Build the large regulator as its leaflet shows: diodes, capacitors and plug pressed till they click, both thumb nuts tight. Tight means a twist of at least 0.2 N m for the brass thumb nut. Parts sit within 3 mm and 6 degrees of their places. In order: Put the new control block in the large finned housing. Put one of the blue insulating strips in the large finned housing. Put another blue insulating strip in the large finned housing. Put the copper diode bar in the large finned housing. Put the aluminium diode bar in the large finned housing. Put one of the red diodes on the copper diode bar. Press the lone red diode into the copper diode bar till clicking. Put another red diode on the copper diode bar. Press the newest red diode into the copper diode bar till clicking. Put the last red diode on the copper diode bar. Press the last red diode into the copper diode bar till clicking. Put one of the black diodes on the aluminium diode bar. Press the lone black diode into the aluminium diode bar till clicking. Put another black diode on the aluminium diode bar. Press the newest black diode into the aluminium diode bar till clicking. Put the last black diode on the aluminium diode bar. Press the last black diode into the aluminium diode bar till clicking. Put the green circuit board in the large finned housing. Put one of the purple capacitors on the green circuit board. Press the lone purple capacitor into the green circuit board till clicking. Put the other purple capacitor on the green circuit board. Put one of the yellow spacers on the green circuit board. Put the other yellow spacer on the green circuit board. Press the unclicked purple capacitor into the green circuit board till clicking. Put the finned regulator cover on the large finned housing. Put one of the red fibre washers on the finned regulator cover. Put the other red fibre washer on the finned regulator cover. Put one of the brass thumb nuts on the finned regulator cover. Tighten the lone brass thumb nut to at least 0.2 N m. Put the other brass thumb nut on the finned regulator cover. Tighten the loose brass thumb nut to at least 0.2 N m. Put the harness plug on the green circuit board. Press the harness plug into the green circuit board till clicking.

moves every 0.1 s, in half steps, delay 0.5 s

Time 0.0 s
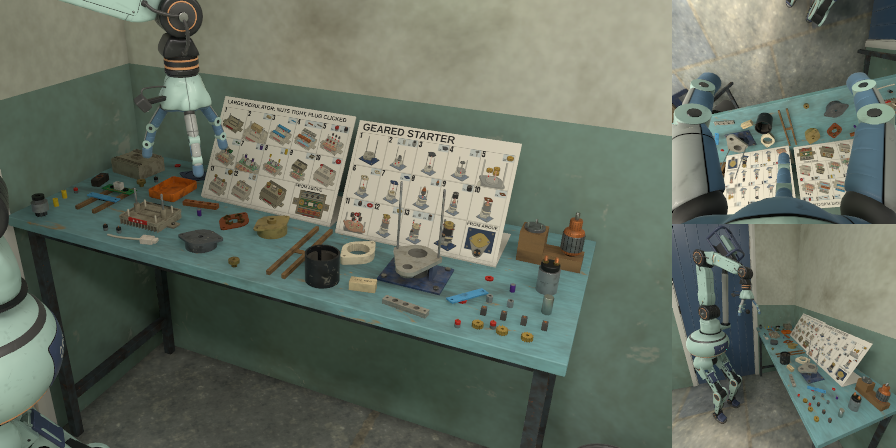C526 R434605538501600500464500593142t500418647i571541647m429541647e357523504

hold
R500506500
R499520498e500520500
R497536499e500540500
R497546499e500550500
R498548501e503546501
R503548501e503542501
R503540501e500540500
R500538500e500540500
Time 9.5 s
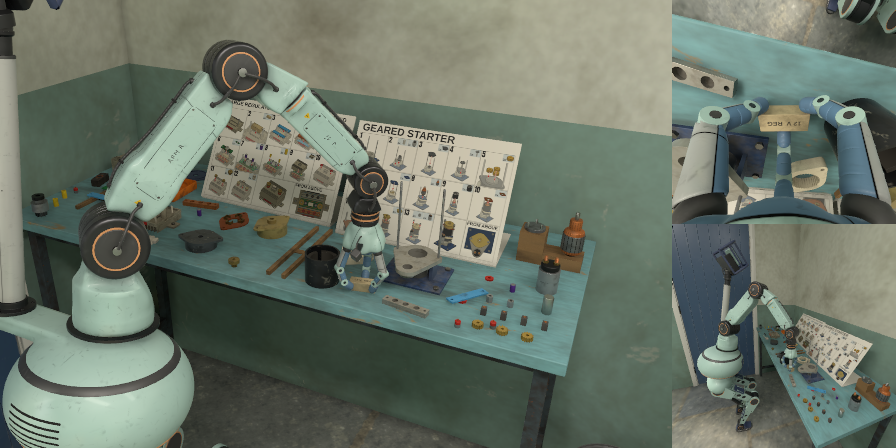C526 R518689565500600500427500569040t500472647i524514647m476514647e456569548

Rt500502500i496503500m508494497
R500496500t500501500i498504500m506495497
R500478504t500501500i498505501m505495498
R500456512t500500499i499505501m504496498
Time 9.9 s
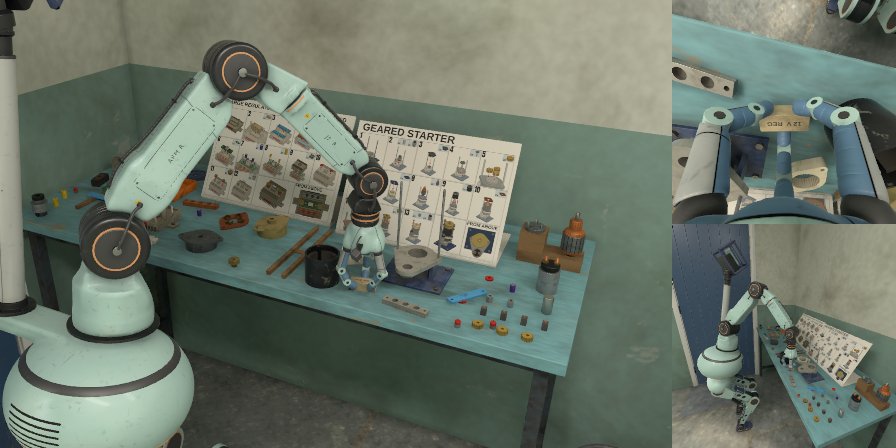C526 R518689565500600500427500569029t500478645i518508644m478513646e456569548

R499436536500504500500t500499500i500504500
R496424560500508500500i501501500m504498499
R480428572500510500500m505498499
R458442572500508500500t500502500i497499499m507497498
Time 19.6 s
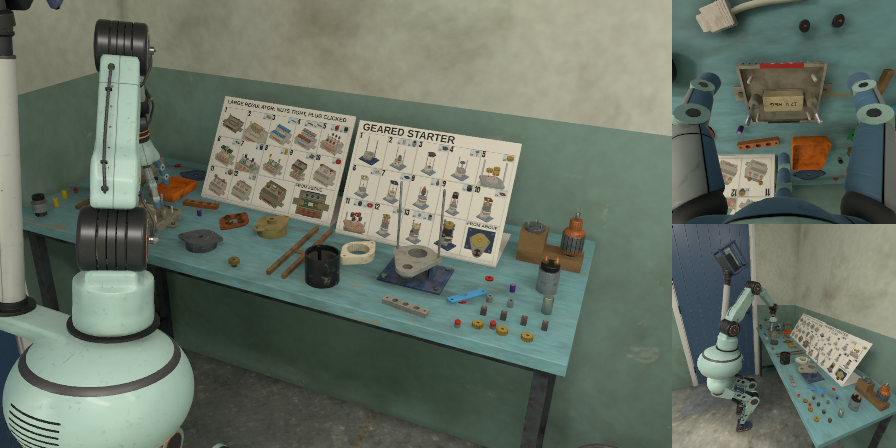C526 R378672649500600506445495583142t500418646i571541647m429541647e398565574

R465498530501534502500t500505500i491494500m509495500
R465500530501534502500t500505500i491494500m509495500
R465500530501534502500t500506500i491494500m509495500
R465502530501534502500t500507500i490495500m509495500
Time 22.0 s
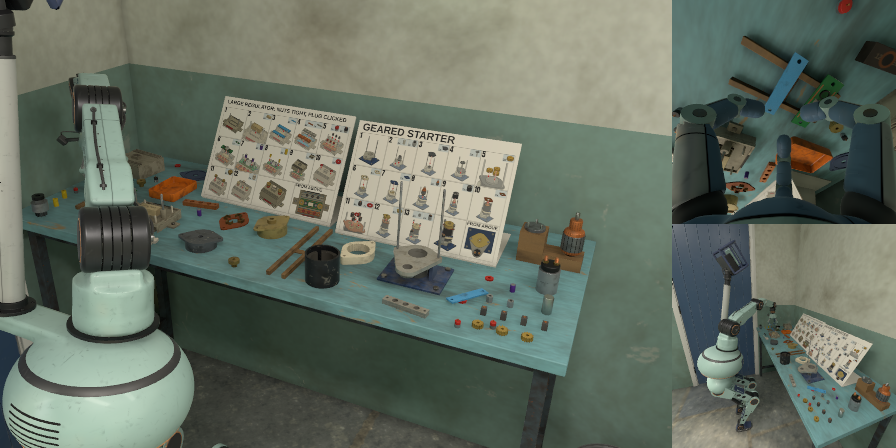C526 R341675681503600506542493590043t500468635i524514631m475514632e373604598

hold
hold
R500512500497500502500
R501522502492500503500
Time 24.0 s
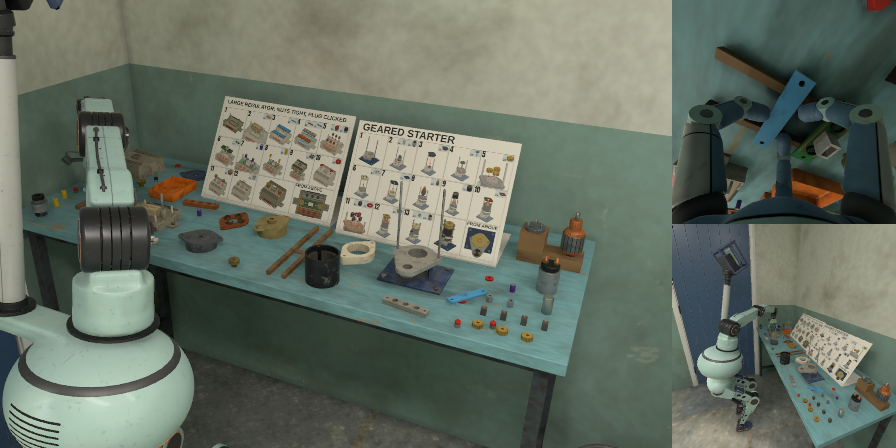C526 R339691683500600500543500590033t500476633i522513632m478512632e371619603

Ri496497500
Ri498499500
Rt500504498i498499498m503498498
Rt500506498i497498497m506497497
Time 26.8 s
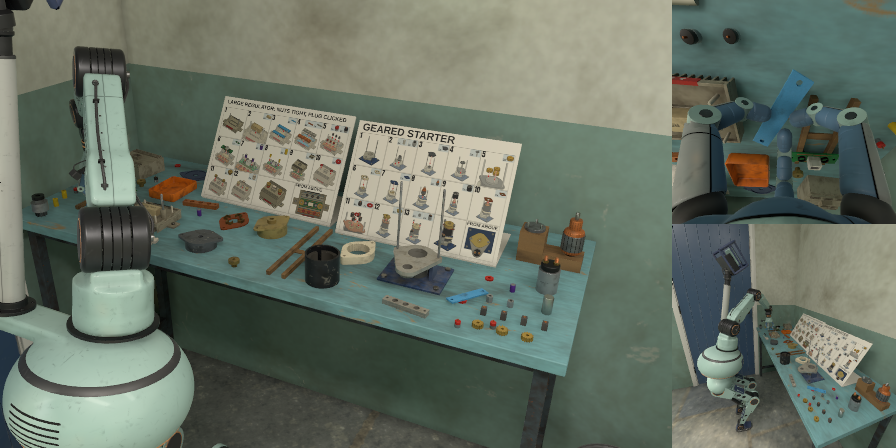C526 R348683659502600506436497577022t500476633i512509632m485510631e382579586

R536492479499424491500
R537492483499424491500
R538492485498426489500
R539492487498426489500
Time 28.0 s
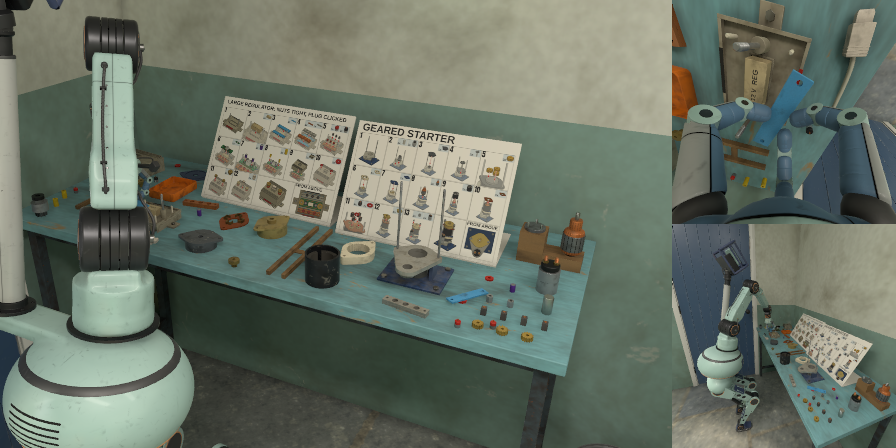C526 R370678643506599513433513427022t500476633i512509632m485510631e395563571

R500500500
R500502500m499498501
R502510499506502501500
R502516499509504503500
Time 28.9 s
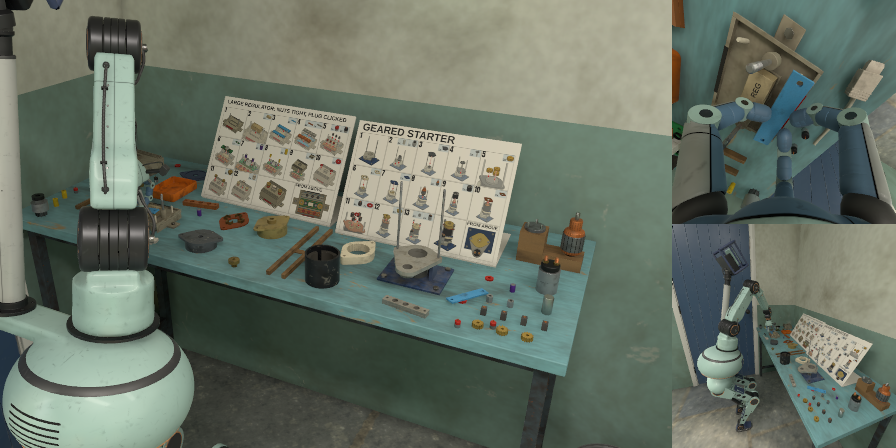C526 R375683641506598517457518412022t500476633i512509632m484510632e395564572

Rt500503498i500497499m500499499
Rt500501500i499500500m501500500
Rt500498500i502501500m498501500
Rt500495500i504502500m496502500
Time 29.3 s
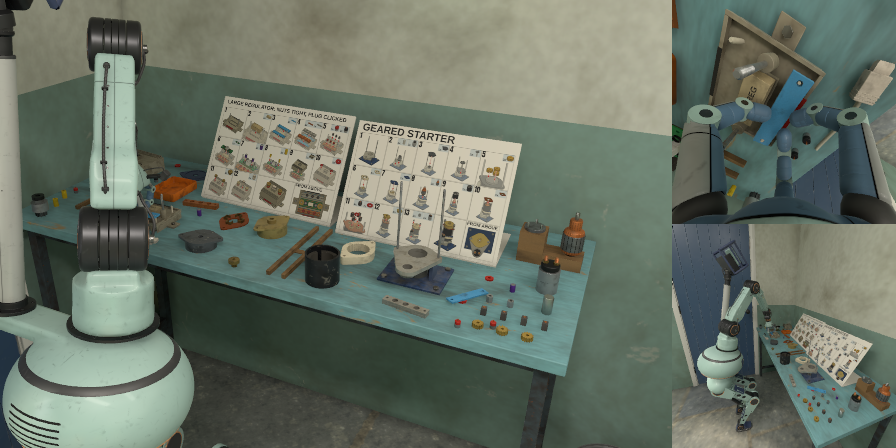C526 R375686641506598518456519412023t500476633i512509632m484510632e395564573

Rt500493500i510505500m493504500
Rt500498499i509504500
Rt500501500i507503501
Rt500503500
hold
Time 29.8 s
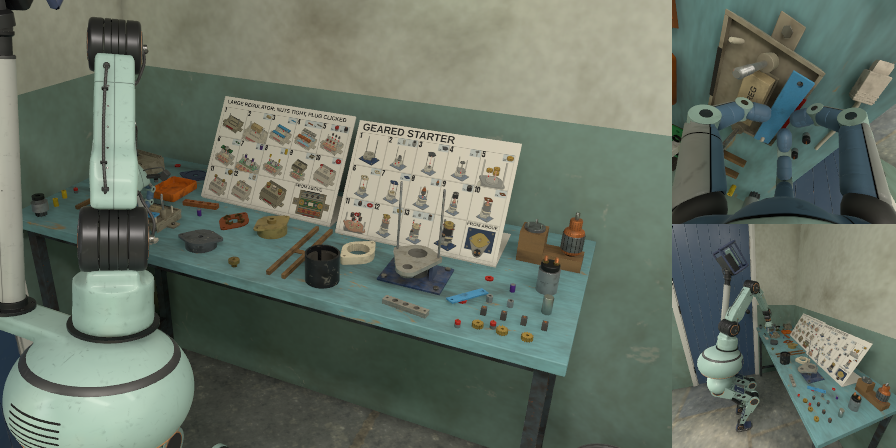C526 R375686641506598518456519412024t500475633i512509632m483510632e395564573

Ri501500500
hold
hold
R500466500t500495500i505502500m496502500
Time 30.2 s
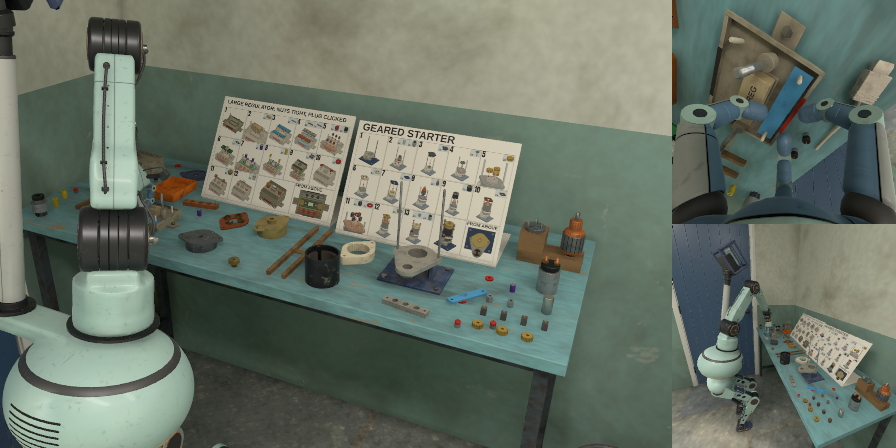C526 R375686641506598518456519412037t500472633i521514632m477513632e395564573

R500430500
R500400500
R500392500m498501500
R500428500
R500476500
R499498503
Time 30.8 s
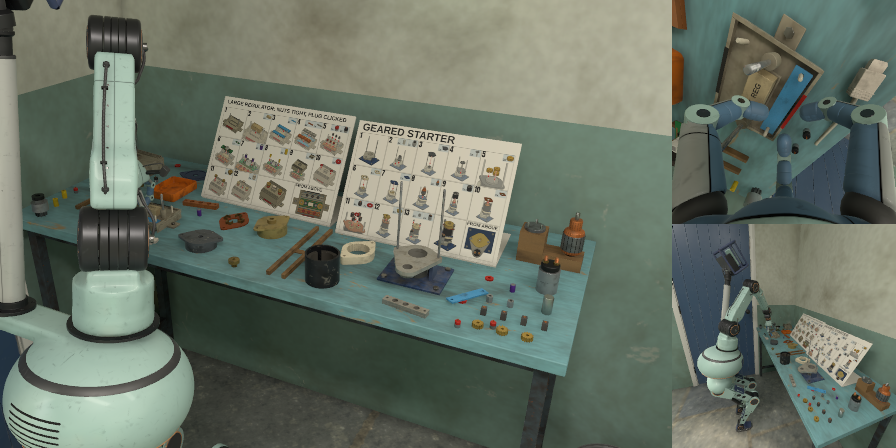C526 R375681641506598518456519412041t500471633i524514633m475514632e396563571

hold
hold
B506495499
B516487498
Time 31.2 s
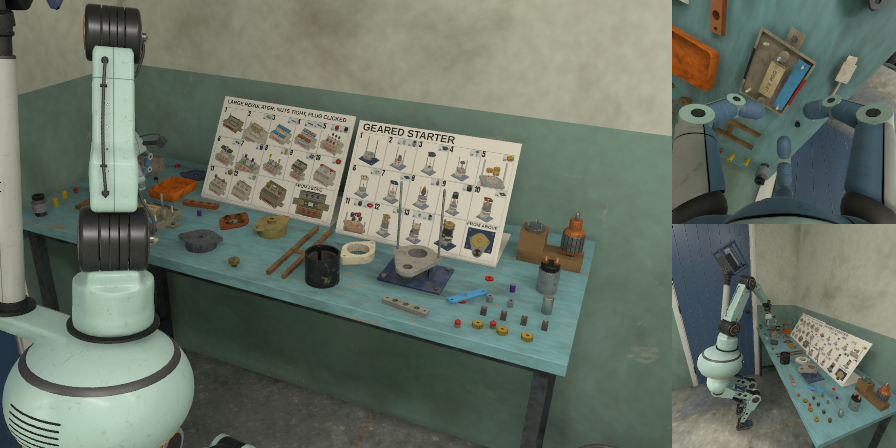C526 R375663641505598518456519412047t500469633i527516633m473516633e399557561

B524481497
B525480497
B518485498
hold
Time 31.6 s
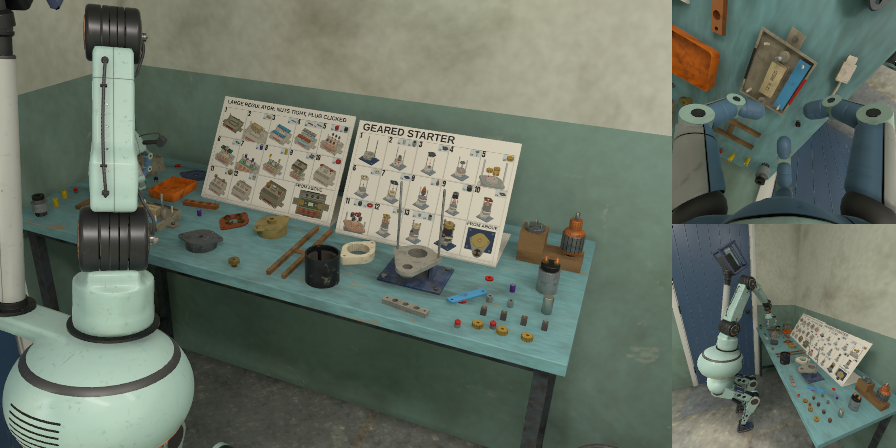C526 R375663641506598518456519412047t500469633i527516633m473516633e399557562

hold
hold
hold
hold
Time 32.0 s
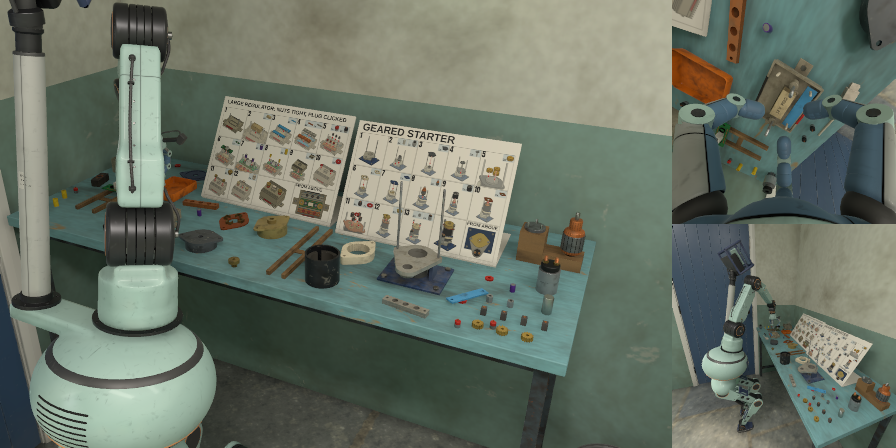C526 R388663647506598518455519413047t500469633i527516633m473516633e409557566

hold
hold
R512482492500504500500
R528466480499510503500
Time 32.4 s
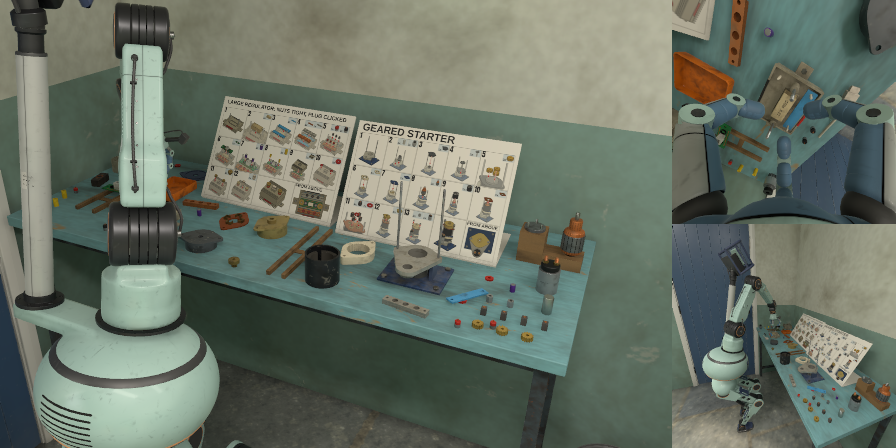C526 R388663647506598518455519413047t500469633i527516633m473516633e411557567

R558476458499524506500
R587494439499536506500
R599502432497540507500
R601504428497540507500
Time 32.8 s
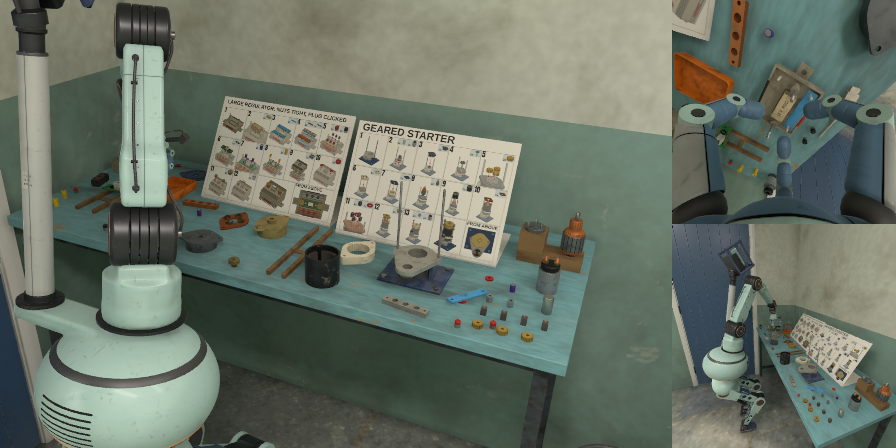C526 R388663647506598518455519413047t500469633i527516633m473516633e411557567

R601506428497540507500
R599506429497540507500
R599504429496540505500
R601504431498540504500
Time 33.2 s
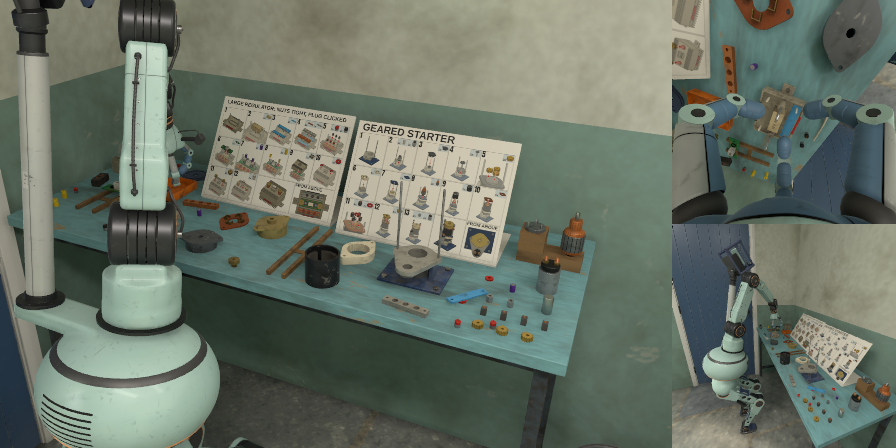C526 R400659639505598517441517421047t500469633i527516633m473516633e416552558

R601506431498542504500
R599506429495542503500
R601504428495540503500
R602504430495540503500
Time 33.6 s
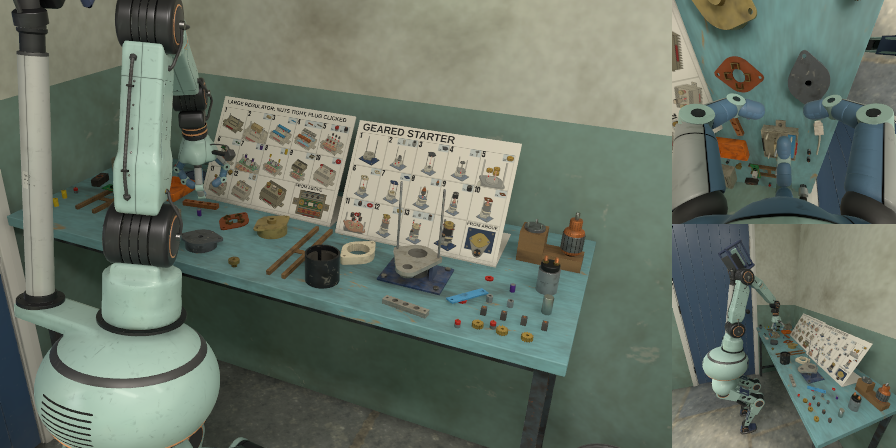C526 R425660622504599514417511445047t500469633i527516633m473516633e421548544

R602504430497542502500
R602506430497542502500
R603506427495542503500
R602506430494540502500
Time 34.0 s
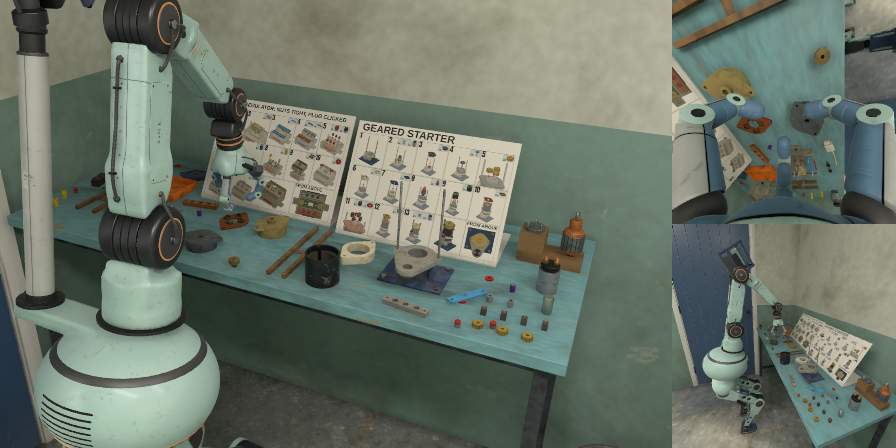C526 R447661606503599511404506473047t500469633i527516633m473516633e421546536

R602506430496540500500
R602506430496540500500
R601506428496542500500
R604508429496542500500
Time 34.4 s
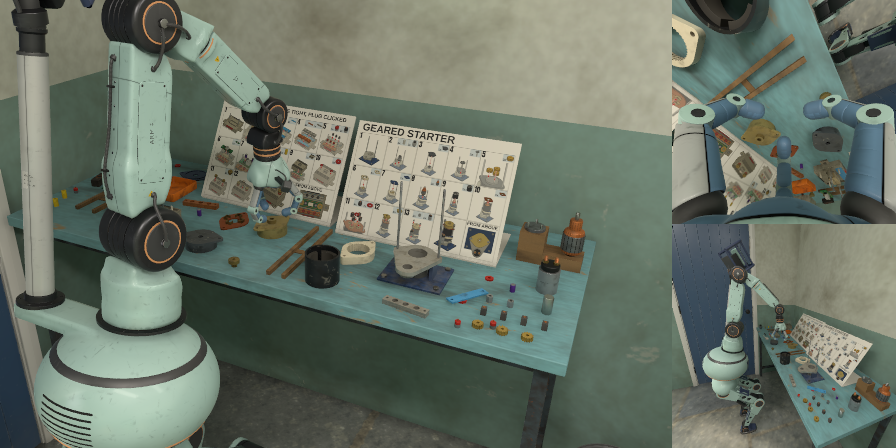C526 R466662593502600509400503500047t500469633i527516633m473516633e420546536

R602506430494540502500
R604506429494540502500
R603510434494540499500
R606512439494542499500
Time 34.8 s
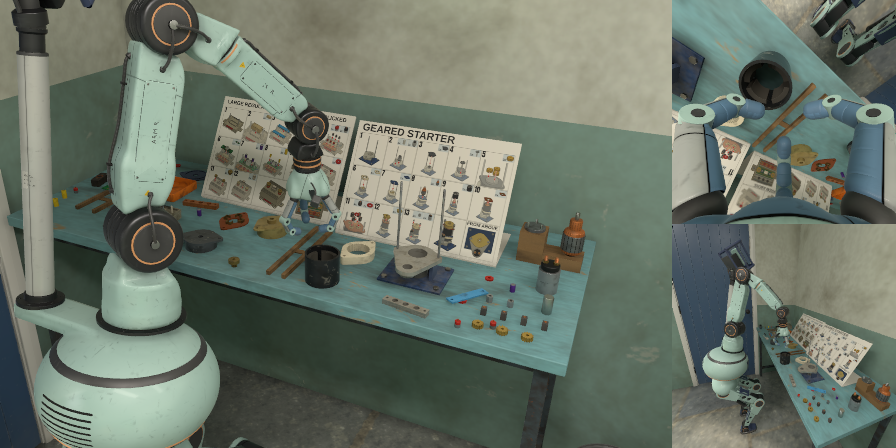C526 R488663578502600506405500530047t500469633i527516633m473516633e427548541

R606518451494538499500
R608524464494532499500
R609528480496524498500
R613534494495518496500
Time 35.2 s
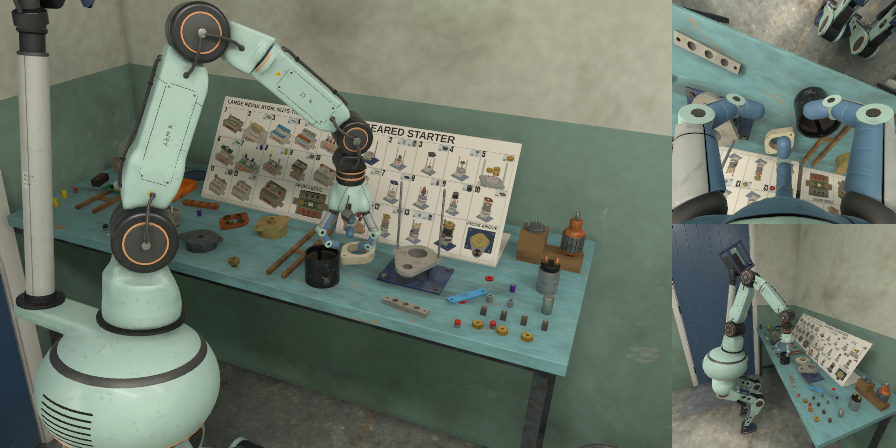C526 R513665561501600502420499561047t500469633i527516633m473516633e441552544

R613540506495514496500
R615544516495512496500
R616546521495510496500
R607546522497510495500
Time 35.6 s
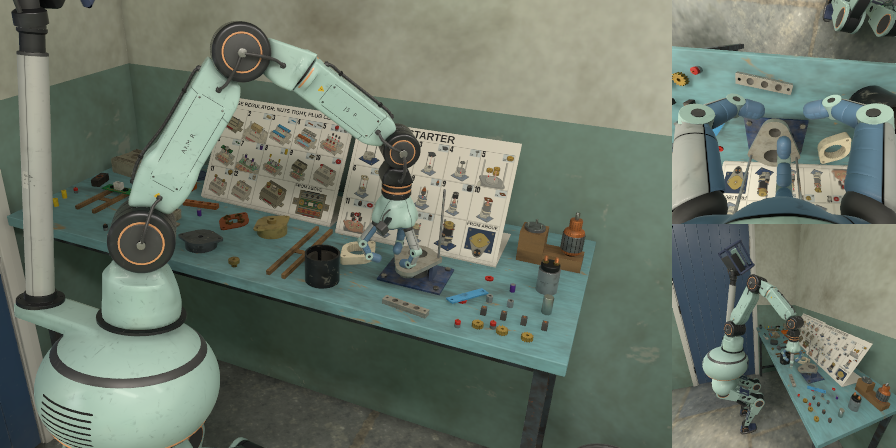C526 R536668551501600499439501579047t500469633i527516633m473516633e459560544

R566530514498506497500
R523512507
hold
hold
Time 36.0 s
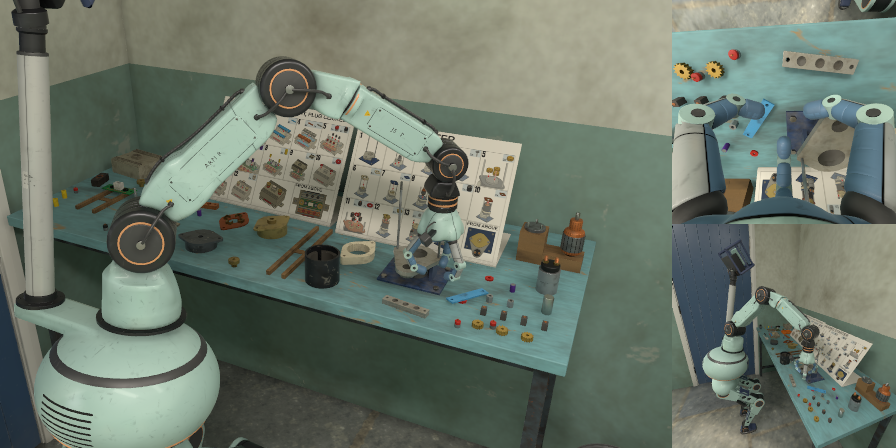C526 R557675553502600496447504585047t500469633i527516633m473516633e479575545

hold
hold
R515512516504500509500
R528526532506502517500
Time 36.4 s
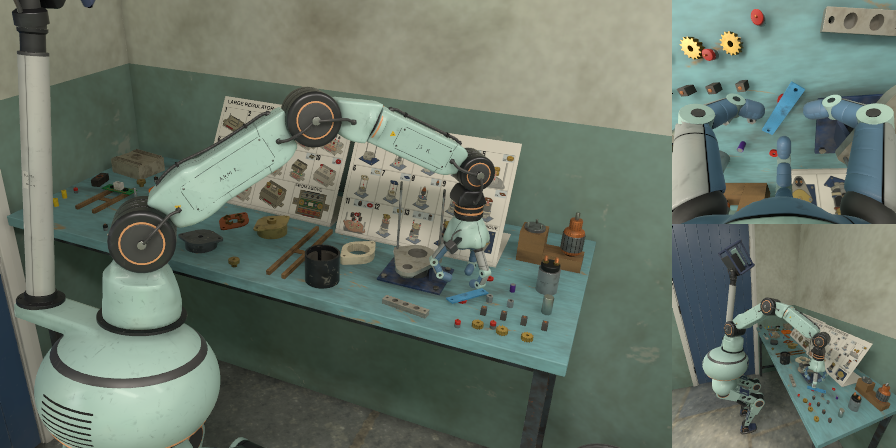C526 R572681556502600494451507587047t500469633i527516633m473516633e490590546

R523538525504502514500
R509534511
R501518502
R500506500
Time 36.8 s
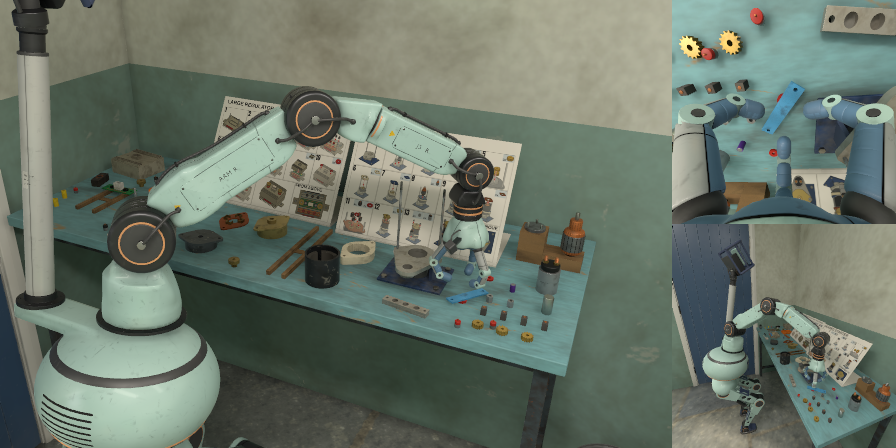C526 R572681556503600494451507587047t500469633i527516633m473516633e490589546

hold
hold
R498510501
R497520499
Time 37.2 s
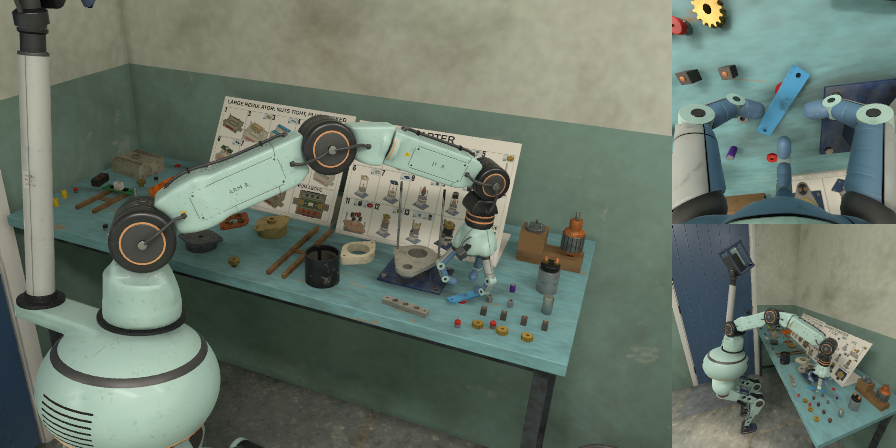C526 R576688561494600496451500587047t500469633i527516633m473516633e497603547

R497526499
R499524498
R499512498
hold
R500500500
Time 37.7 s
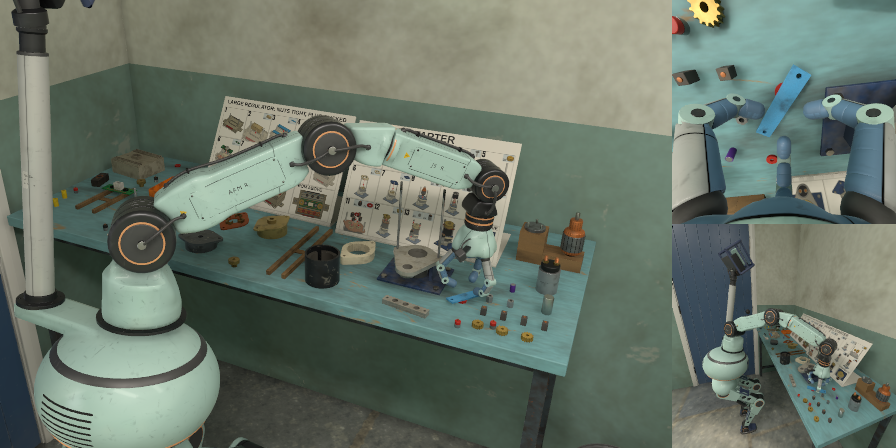C526 R576689561494600497452500587047t500469633i527516633m473516633e497604547

Rt500504500i495497500m504497500
hold
Rm504498500
Rt500506500i495497500m504498500
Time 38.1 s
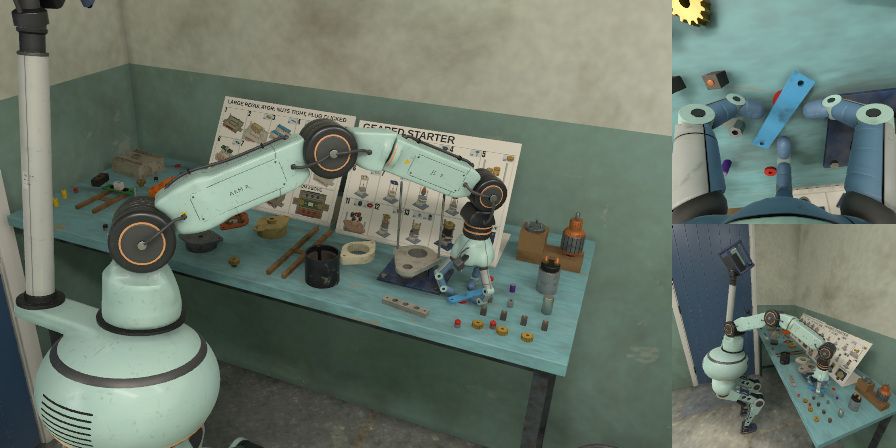C526 R575694560494600497452500587047t500469633i527516633m473516633e498605547

Ri495497500m504498500
Rt500505500m504498500
Rt500503500i495497500m504498500
Rt500498500i495497500m504497500
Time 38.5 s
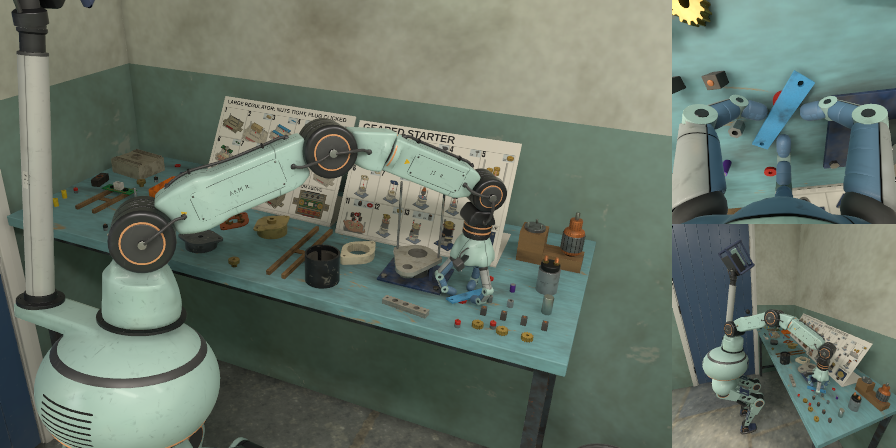C526 R575694560494600497452500587040t500472633i524514633m476514633e498605547

Rm504497500
Ri495497499m504497500
Ri495497499m505497499
Ri495497500m505497500
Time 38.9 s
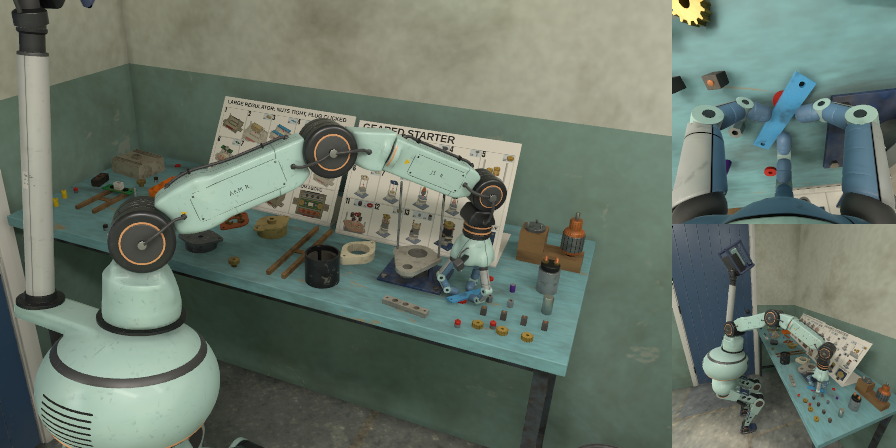C526 R575694560494600497452500587030t500477633i519511633m480512633e498605547

Ri495497500m505497500
Ri495496500m504497500
Ri495496499m505497499
Ri495496499m505496499
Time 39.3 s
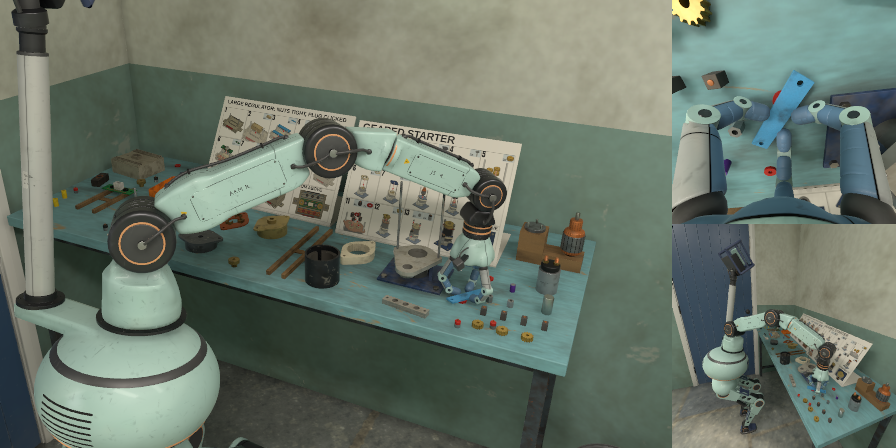C526 R575694561494600497452500587025t500474633i514509633m484510633e498605547

Ri494496498m505497499
Ri495496498m505496499
Rt500494500m505496499
Ri499497499m503497499
